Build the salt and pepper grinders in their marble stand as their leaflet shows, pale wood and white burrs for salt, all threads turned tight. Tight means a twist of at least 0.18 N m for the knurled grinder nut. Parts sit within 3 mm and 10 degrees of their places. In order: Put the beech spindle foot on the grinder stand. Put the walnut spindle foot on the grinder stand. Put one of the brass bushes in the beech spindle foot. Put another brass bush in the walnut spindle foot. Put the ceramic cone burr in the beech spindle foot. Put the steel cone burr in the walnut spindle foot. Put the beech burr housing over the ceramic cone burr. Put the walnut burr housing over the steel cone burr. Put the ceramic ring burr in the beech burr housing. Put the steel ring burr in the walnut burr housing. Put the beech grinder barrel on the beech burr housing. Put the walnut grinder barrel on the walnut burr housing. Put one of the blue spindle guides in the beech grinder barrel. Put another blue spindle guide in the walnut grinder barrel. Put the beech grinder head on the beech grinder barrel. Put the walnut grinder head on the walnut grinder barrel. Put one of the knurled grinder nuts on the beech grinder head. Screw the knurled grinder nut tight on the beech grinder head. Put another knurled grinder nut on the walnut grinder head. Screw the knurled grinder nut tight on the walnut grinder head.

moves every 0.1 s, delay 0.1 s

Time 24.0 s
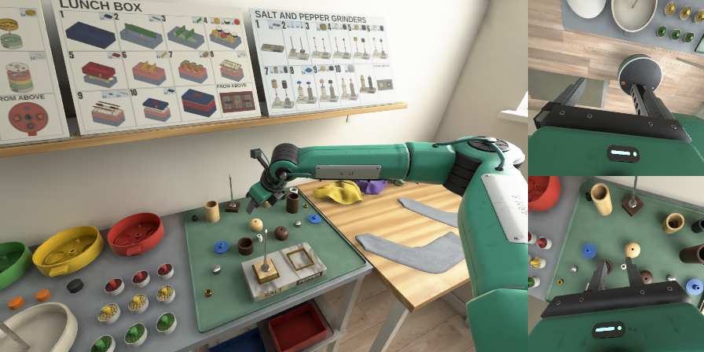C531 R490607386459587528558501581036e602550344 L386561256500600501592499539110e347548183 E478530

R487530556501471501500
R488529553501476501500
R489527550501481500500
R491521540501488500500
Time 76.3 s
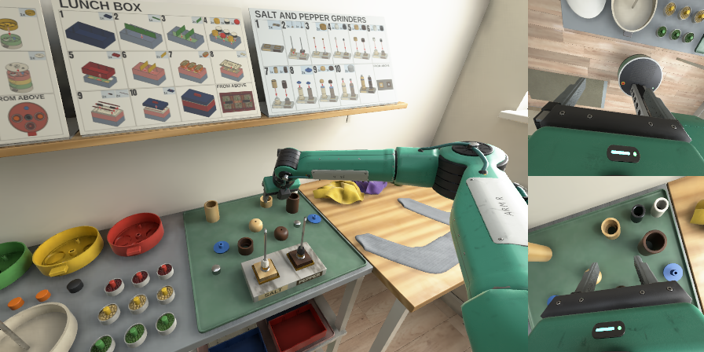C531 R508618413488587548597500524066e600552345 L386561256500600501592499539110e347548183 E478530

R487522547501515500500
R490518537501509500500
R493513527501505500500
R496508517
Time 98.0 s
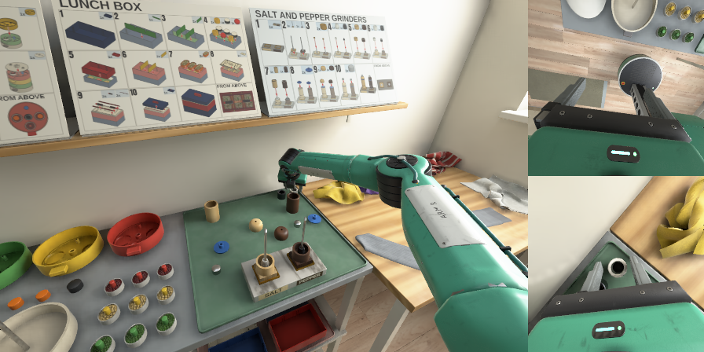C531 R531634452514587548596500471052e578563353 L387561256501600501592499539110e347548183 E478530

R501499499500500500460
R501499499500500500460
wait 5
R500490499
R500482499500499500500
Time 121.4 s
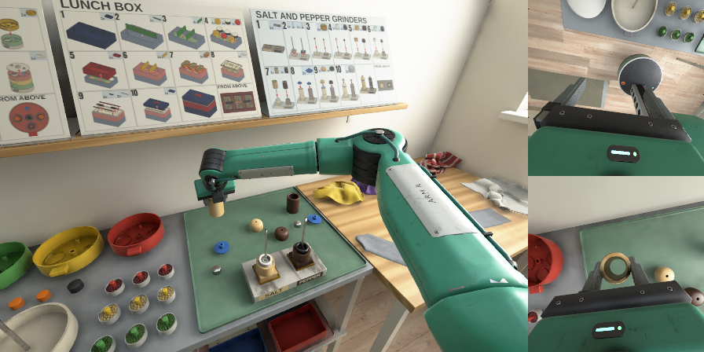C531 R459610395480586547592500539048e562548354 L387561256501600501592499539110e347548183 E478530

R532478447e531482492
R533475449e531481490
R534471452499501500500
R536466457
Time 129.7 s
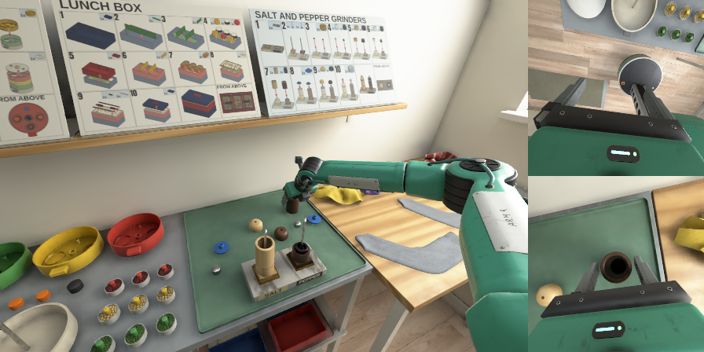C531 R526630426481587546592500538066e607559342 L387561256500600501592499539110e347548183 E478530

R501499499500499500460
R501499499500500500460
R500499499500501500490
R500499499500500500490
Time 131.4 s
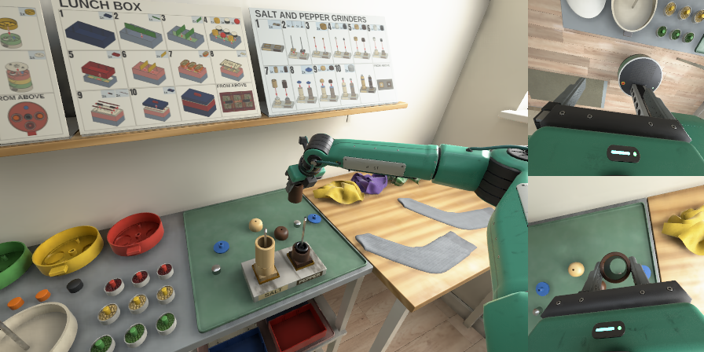C531 R526604409481586547592500539048e616550336 L387560256500600501592499539110e347548183 E478530

R499459442e518488483
R499459442499500501500e515488484
R499458441e513488485
R499461442e509489488
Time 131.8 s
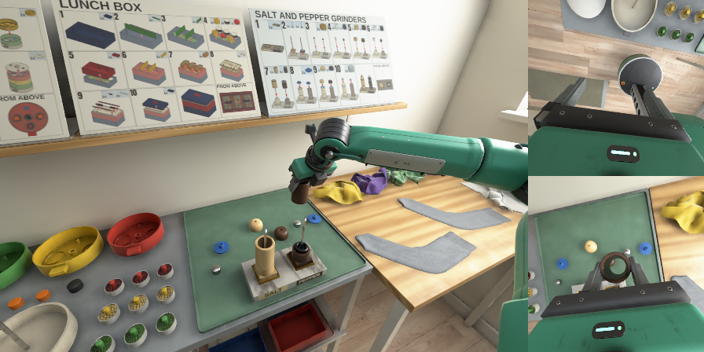C531 R526587385480586547592500539048e624546328 L386561256501600501592499539110e347548183 E478530

R499468446e506490491
R499477451e504492493
R499495463
R500509476
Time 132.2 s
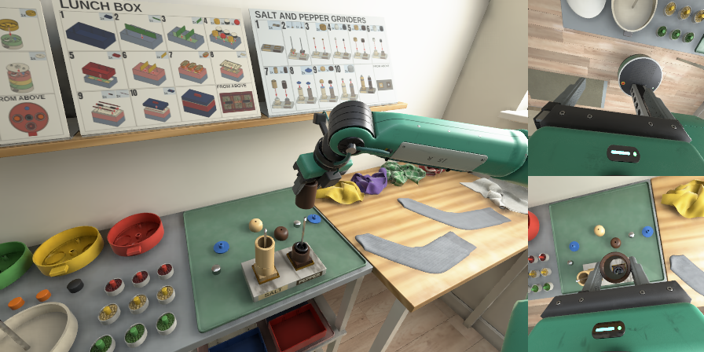C531 R526576363480586547592500539048e628542324 L386561256501600501592499539110e347548184 E478530

R501514488
R501511495
R500505498
R500501499
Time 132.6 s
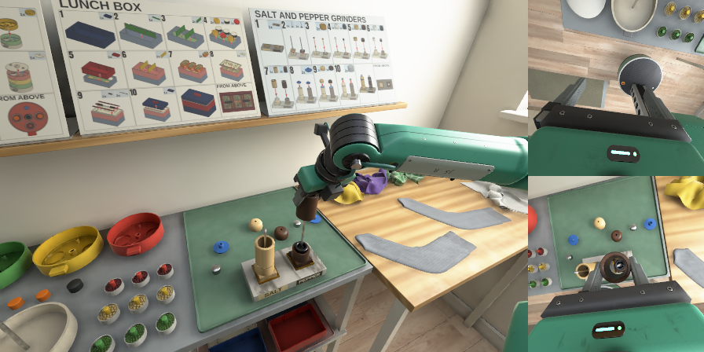C531 R526581360480587546592500539048e629544323 L386560256500600501592499539110e347548183 E478530

hold
hold
hold
R500506500
R500515500
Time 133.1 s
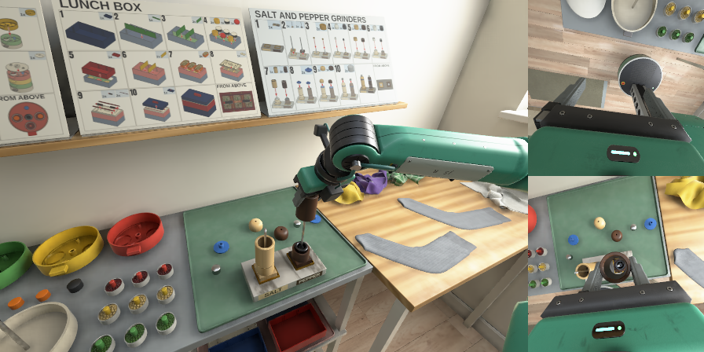C531 R526581360480586546592501539048e629544323 L386560256500600501592499539110e347548183 E478530

R500527499
R500535499
R501541499e500510502
R501540499
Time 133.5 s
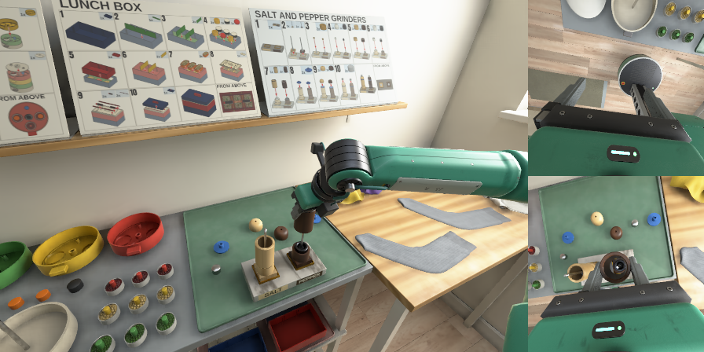C531 R525593360480587546592500539048e629547324 L386560256500600501592499539110e347548183 E478530

R501534499
R501527498
R501519498
R501513499
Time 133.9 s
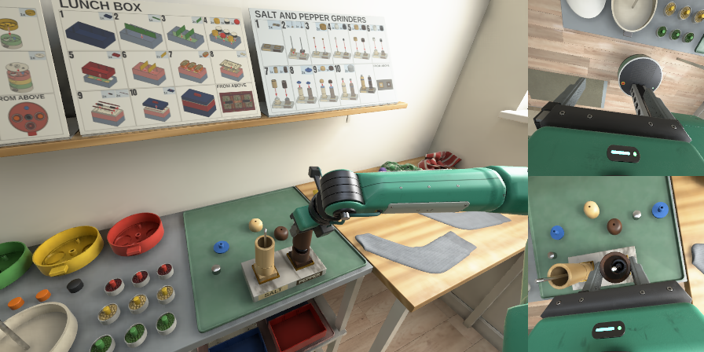C531 R525608360480587546592501539048e629552325 L386560256500600501592499539110e347548183 E478530

R500509499
R500507499
R500504499
hold
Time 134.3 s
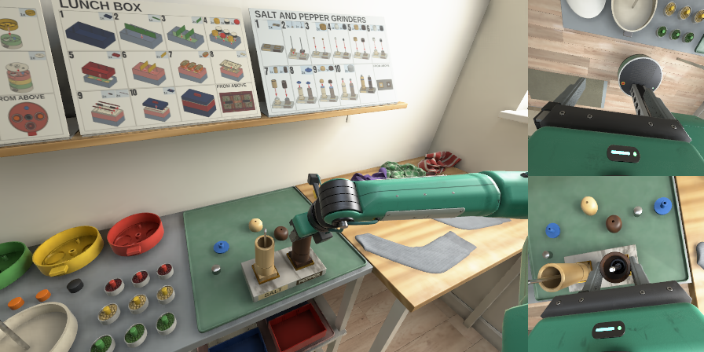C531 R525611360480586546592501539048e629553326 L386560256500600501592499539110e347548183 E478530

hold
R501500499500500500517
hold
hold
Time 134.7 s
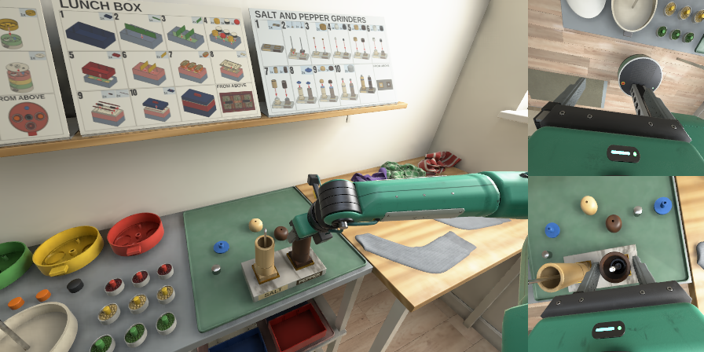C531 R525611360480587546592500539065e629553326 L386561256500600501592499539110e347548184 E478530

hold
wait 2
R501489499
R501477500
R502465502e502487496
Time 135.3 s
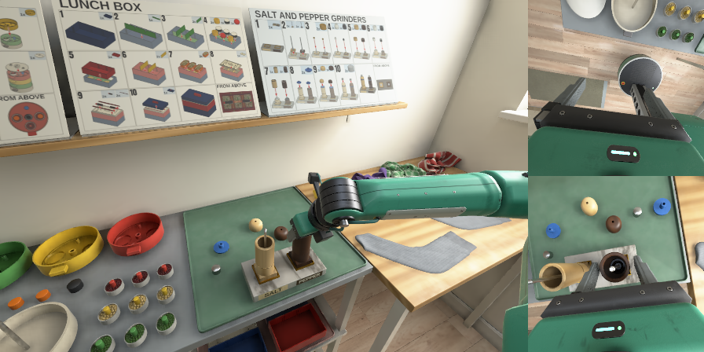C531 R526609360480587546592500539065e629553325 L386560256500600501592499539110e347548183 E478530

R504461508
R509470521
R515486534
R520504546
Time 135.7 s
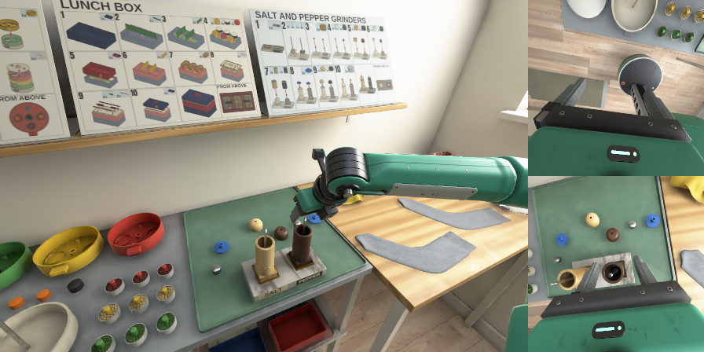C531 R528596366480587546592500539065e630549323 L386561256501600501592499539110e347548184 E478530

R524516553
R525523556
R525525556e497505504
R523529554
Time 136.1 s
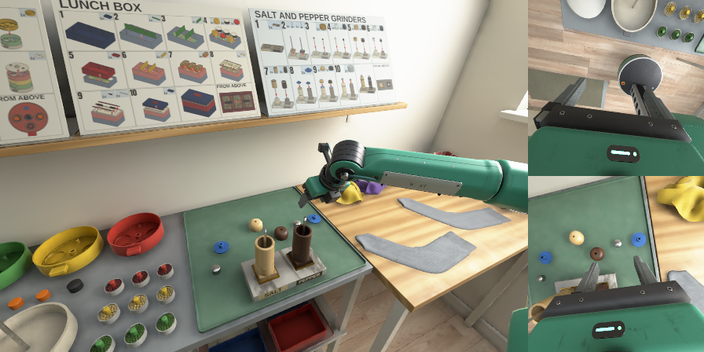C531 R537603389480587546592501539065e632553322 L386561256500600501592499539110e346548183 E478530

R521533549
R518542539
R513547528
R507542514
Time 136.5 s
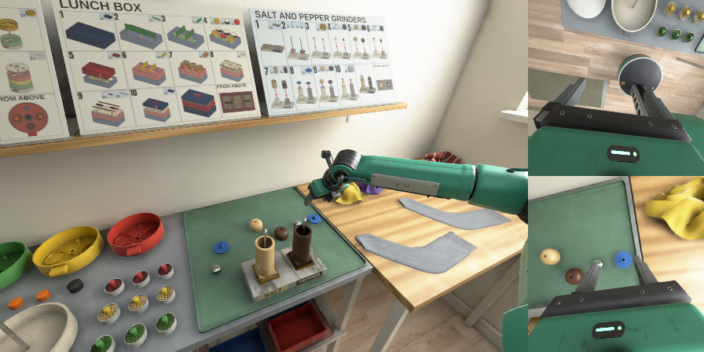C531 R545618407480587545592501539065e629556325 L386561256500600501592499539110e347548183 E478530

R503532505e492505508
R501520500e495502505
R500510499
R500505499500499500500
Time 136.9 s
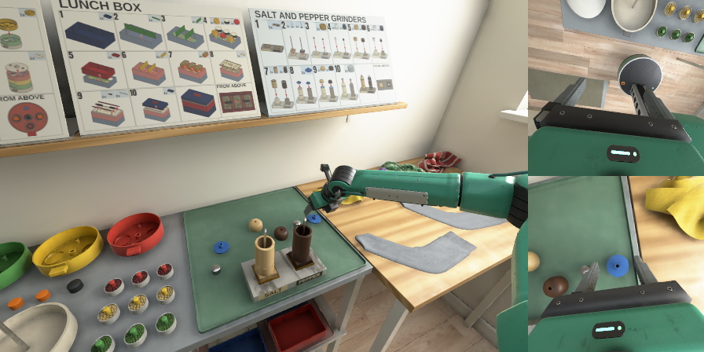C531 R546630410480587546592501539065e627559328 L386561256500600501592499539110e347548183 E478530

hold
hold
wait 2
R500505500500500500471
R500511501
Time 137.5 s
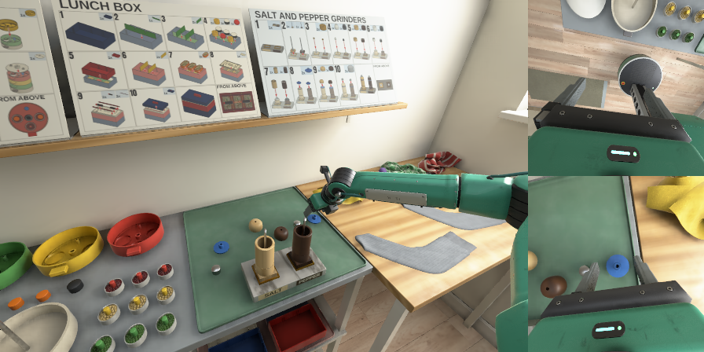C531 R546631411480587546592500539065e627559328 L386561256500600501592499539110e347548183 E478530

R500512500
R500508499
R500504499
hold
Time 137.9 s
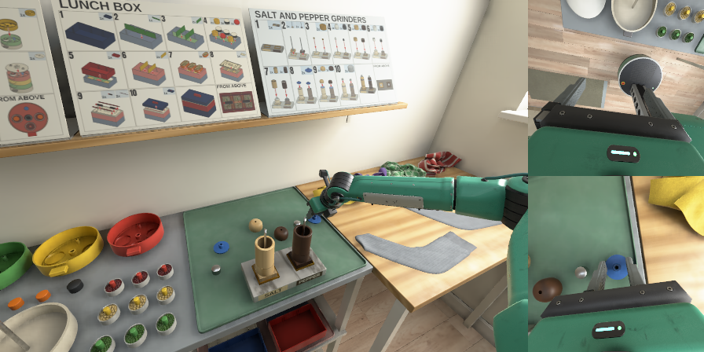C531 R546636411480587546592500540036e626561329 L386561256500600501592499539110e347548183 E478530

hold
hold
R501499499500501500464
hold
hold
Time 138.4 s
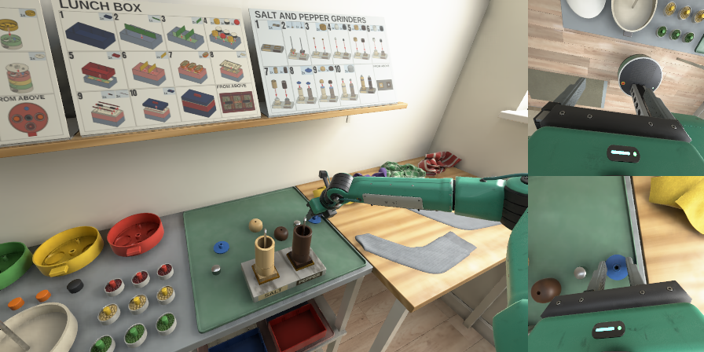C531 R546636411480587546592501539032e626561329 L386561256500600501592499539110e347548183 E478530

hold
R500499499
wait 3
R500487499
R499473498
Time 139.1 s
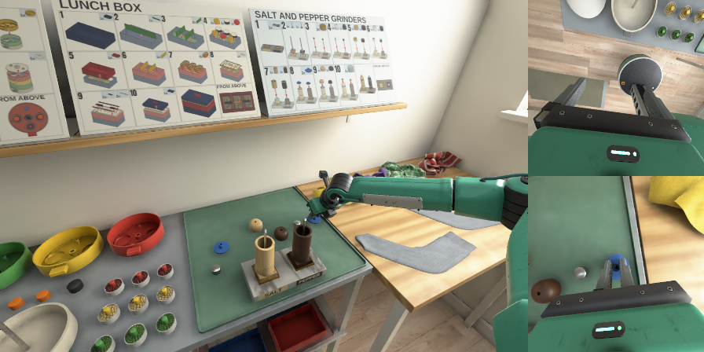C531 R546636411480587546592500539015e626560329 L386561256500600501592499539110e347548183 E478530

R495457493
R490448486e502484496
R480448473500500499500e500484498
R471455462e498485500
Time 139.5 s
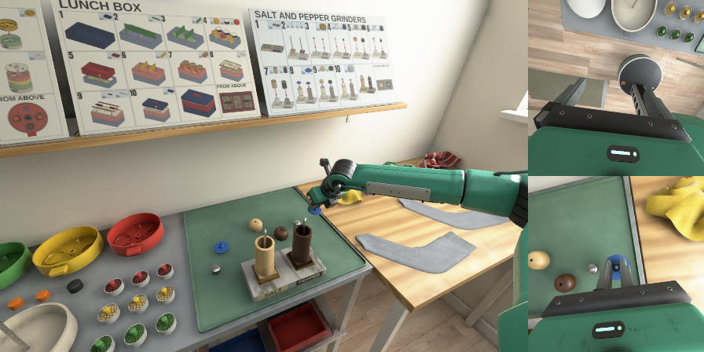C531 R543621408480587546592500539015e627556327 L386560256500600501592499539110e346548183 E478530

R465464454
R464470451
R462471450
R462473450
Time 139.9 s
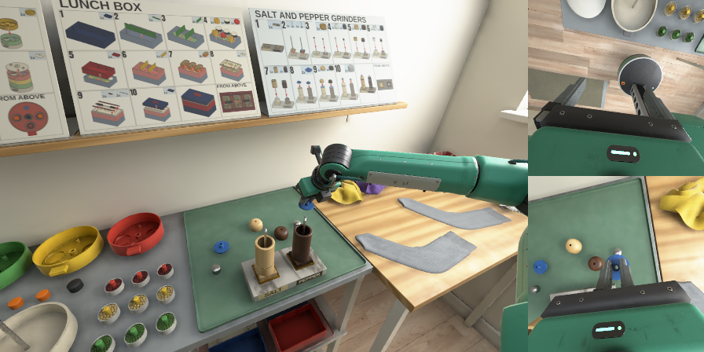C531 R531605391481587546592499539015e626551327 L386560256500600501592499539110e347548183 E478530

R461472449e480478514
R462472449
R462473450500500500500
R464476453
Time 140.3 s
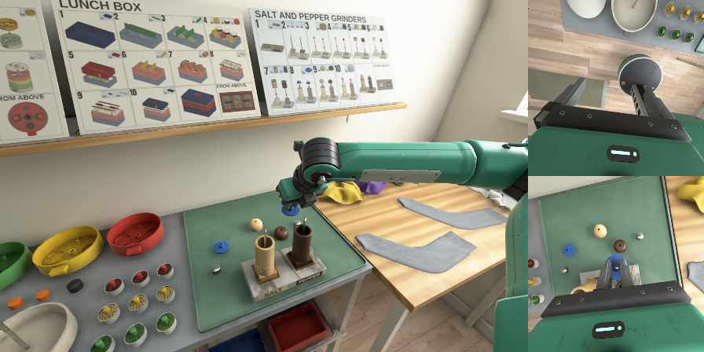C531 R515593370481587546592499539015e618543332 L386560256500600501592499539110e347548183 E478530

R470481460e469477514
R476487468e473481511
R484496478e480488508
R491502486
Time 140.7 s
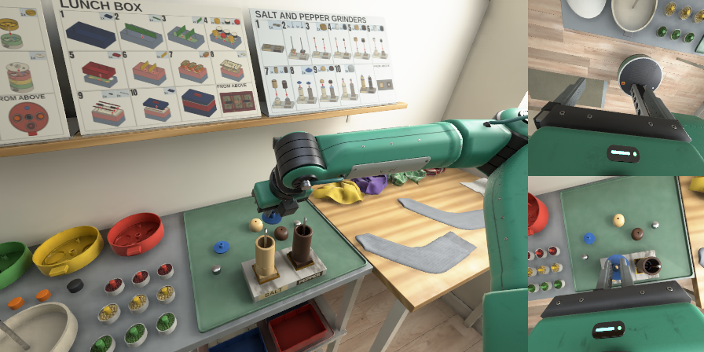C531 R503586353481587546592499539015e606534338 L386561256500600501592499539110e347548183 E478530

R496504493
R499504496
hold
R501501499
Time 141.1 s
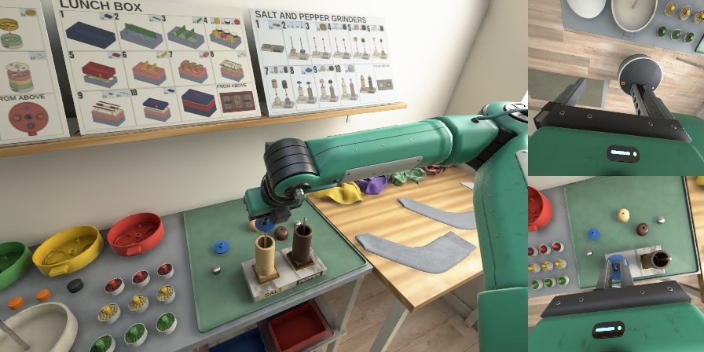C531 R500587349481587546592499539015e602533340 L386561256501600501592499539110e347548183 E478530

hold
hold
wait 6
R502499499
hold
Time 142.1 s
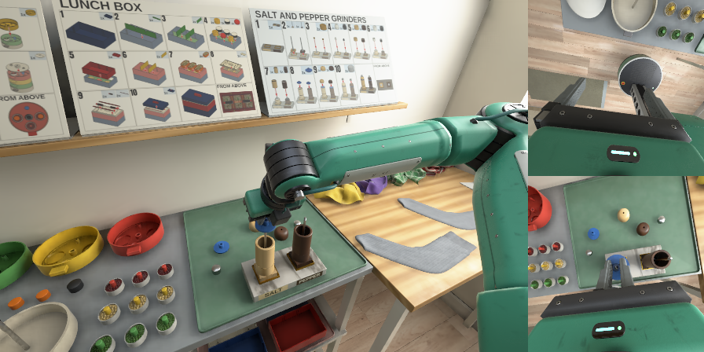C531 R500588349481587546592500539015e602533340 L386561256501600501592499539110e347548183 E478530

hold
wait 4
R500502499
R500505499
R500507499
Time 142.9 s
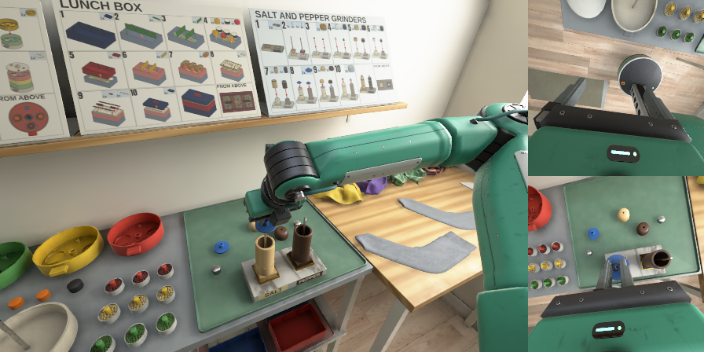C531 R500588349481587546592500539015e602533340 L386561256501600501592499539110e347548183 E478530

R501509499
R501515499
R501521499
R501522500
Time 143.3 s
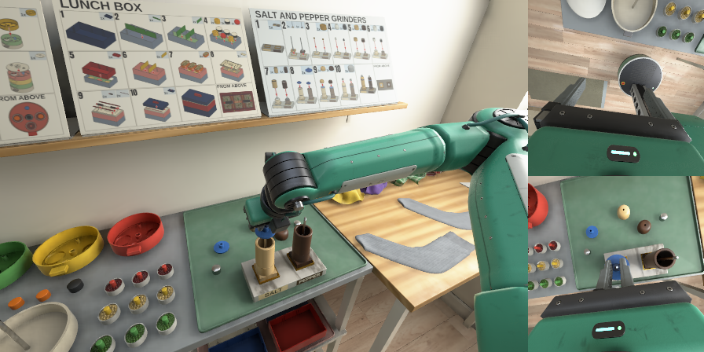C531 R500595349481587546592499539015e601537341 L386561256501600501592499539110e347548183 E478530

R501519500e499509504
R501514499e499506503
R501509499e499504502
R501505499e499502501
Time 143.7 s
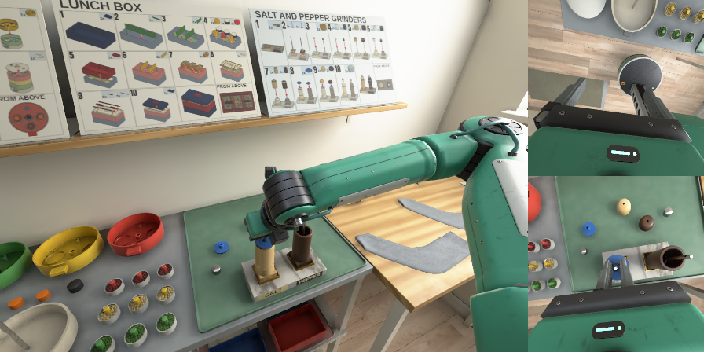C531 R500601349481587546592500539015e601540343 L386561256501600501592499539110e347548183 E478530

hold
hold
R501500499500500500521
hold
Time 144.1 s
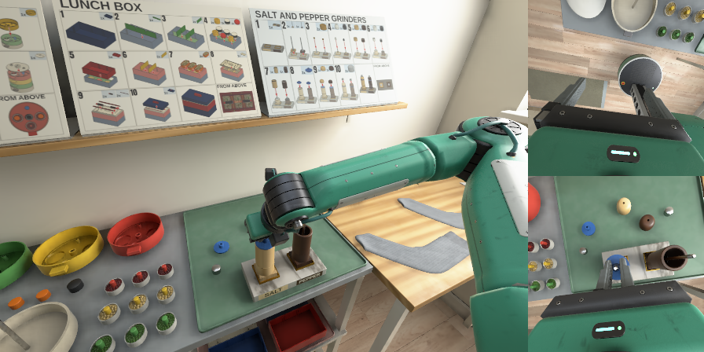C531 R500602349481587546592500539015e601540343 L386561256501600501592499539110e347548183 E478530

hold
hold
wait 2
R501489499
R499480500
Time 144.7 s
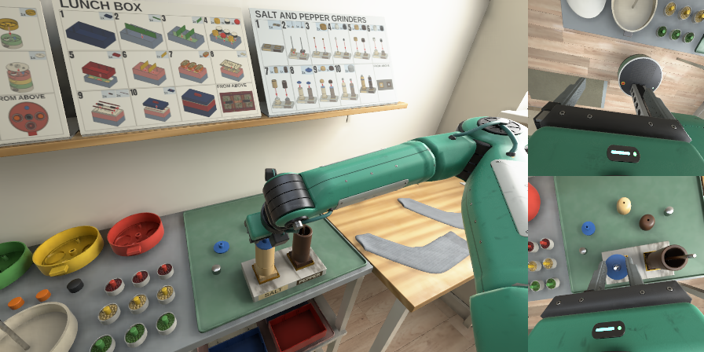C531 R500602349481587546592500539036e601540343 L386560256501600501592499539110e347548183 E478530

R494476504
R488481509
R479498516500501500500e477495509
R470517523500503500500e466503516
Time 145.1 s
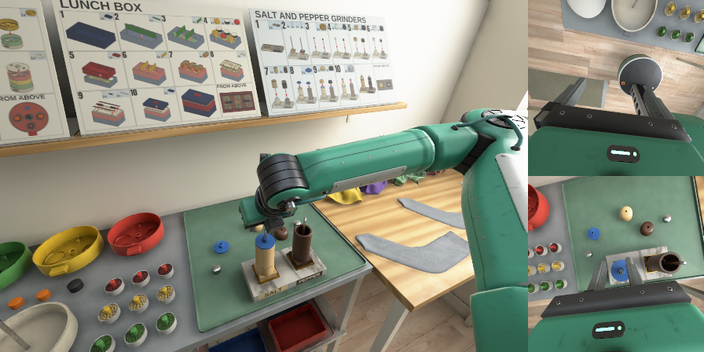C531 R495594353481587546592500538036e596536344 L386561256500600501592499539110e347548184 E478530

R465532527501505500500e457512520
R463540528501506500500e454518520
R463542528501507501500e452520517
R464543527501508501500e452523515
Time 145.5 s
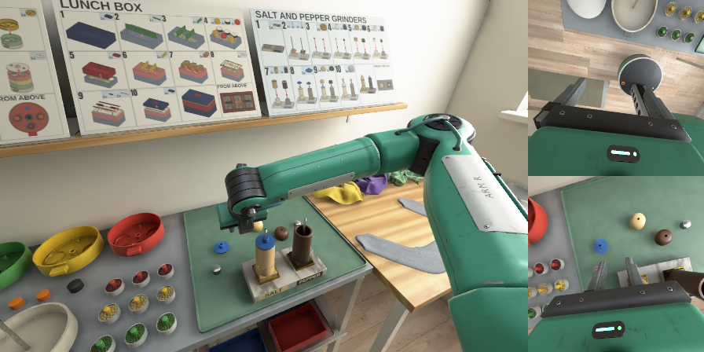C531 R481607363485587547595499532036e583540349 L386561256500600501592499539110e347548183 E478530

R466542525501507501500e455525512
R470540522500505500500e461525509
R479533516e472520505
R487526510501501501500
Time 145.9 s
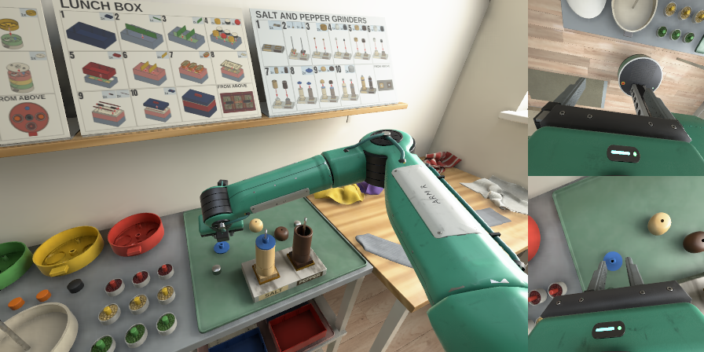C531 R466626373489587548597499523036e562551354 L387561256501600501592499539110e347548183 E478530

R495517505
R499509502
R500503500
hold
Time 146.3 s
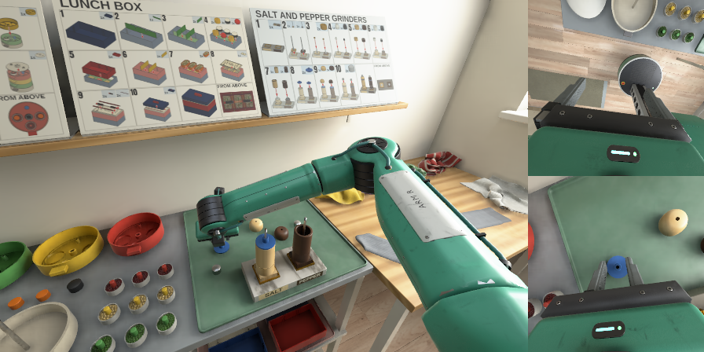C531 R464631375489586549597500522036e559554355 L387560256501600501592499539110e347548183 E478530

hold
hold
R502499500
hold
hold
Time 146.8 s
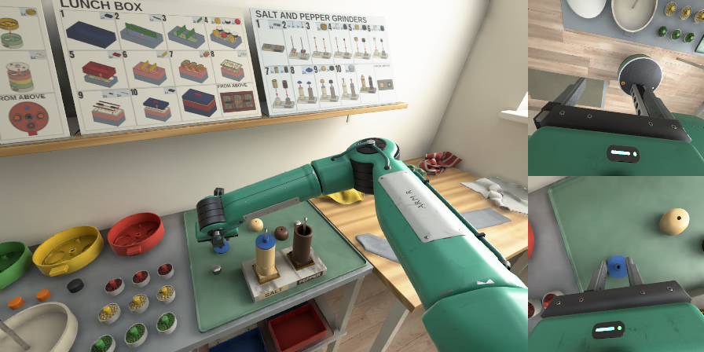C531 R464631375489586549597500523036e559554355 L387561256501600501592499539110e347548183 E478530

hold
R502505499
R502511499
R502513499
R502509500
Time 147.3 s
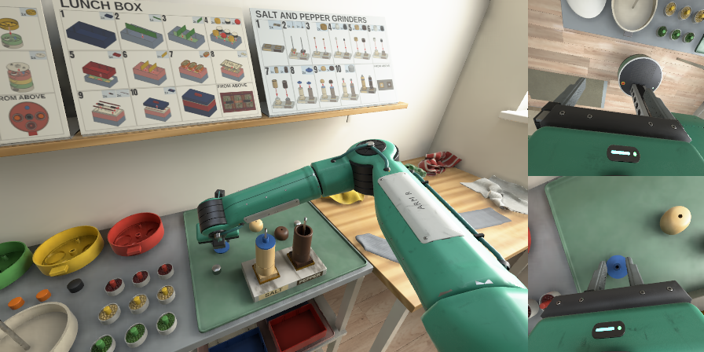C531 R465633375489586549597500523036e559555355 L387561256501600501592499539110e347548183 E478530

R502505500
hold
hold
R501499499
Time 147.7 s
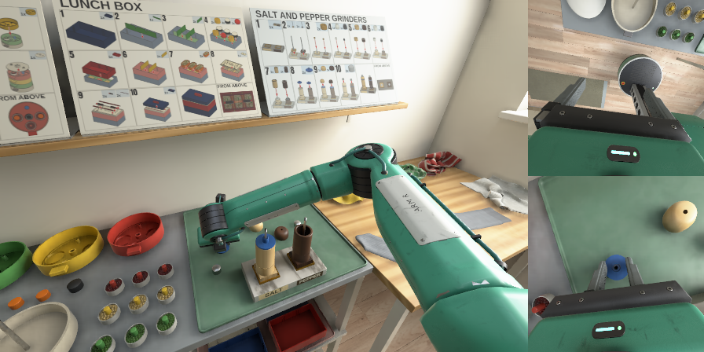C531 R465636375489586549597500523036e559557355 L387561256501600501592499539110e347548183 E478530

R501499499500500500464
hold
hold
hold
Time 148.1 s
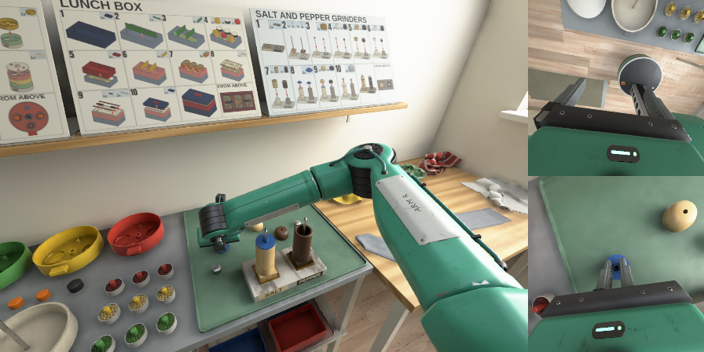C531 R465636375489586549597500523015e559557355 L387561256501600501592499539110e347548183 E478530

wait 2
R501489499
R501477499
R502460499e506478498
R506449499e509471496
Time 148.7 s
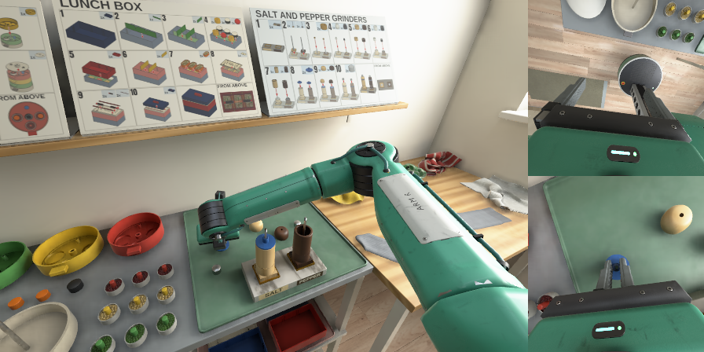C531 R465632375489586549597500523014e560555355 L387561256501600501592499539110e347548183 E478530

R515443496e520468494
R526446493499499500500e531473492
R540452490499497500500e545477489
R550462488499495500500e556485486
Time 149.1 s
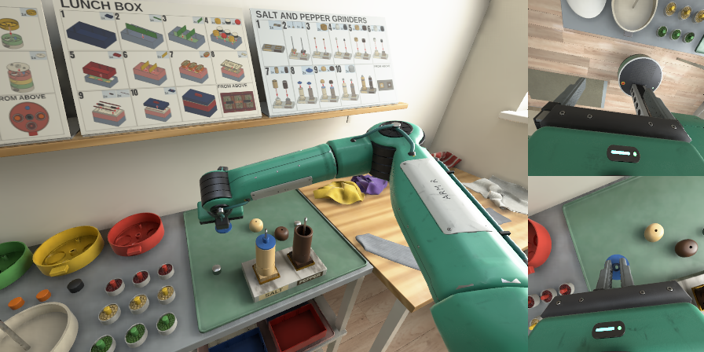C531 R472608373488586549597500524014e574541351 L387561256501600501592499539110e347548183 E478530

R556469486500494500500e561491482
R558473485500494500500e564494477
R559475485499495500500
R558476485499495500500
